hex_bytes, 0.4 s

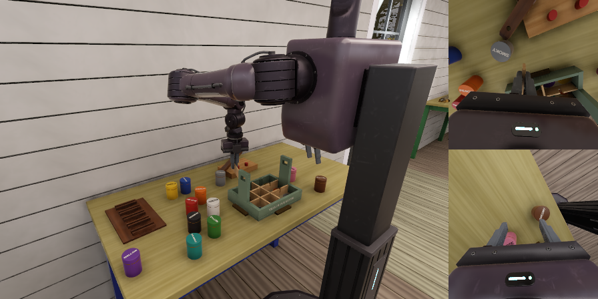R 398 444 1020, 23 97 -3, 16 -7 -99, 68. L 44 469 994, 0 100 0, 97 0 24, 5. Base. Camera 575, 0 37 93, 100 0 0

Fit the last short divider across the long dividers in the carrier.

84995F89F77485FB8E611626C228077F17FE48EFFF800800800
